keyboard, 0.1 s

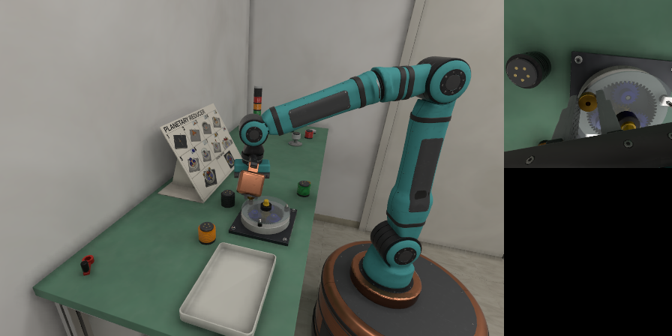R 13 466 784, 1 100 0, 100 -1 3, 24. Camera 537, 1 42 91, 100 -4 0

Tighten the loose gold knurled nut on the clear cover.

> e12 x24
